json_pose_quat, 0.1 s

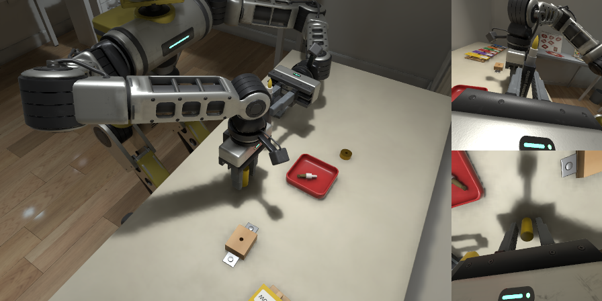R 436 -179 24, 0 0 -100, -4 -100 0, 38. L 413 -57 122, -8 -100 0, -100 8 0, 21. Base. Camera 667 -557 570, -41 55 -73, 81 59 -1
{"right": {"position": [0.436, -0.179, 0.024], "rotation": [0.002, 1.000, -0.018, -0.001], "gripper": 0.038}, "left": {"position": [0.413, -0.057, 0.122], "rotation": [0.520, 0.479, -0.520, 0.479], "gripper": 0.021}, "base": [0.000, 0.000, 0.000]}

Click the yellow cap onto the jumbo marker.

{"right": {"rotation": [0.002, 1.000, -0.017, -0.001], "gripper": 0.000}, "left": {"gripper": 0.001}}
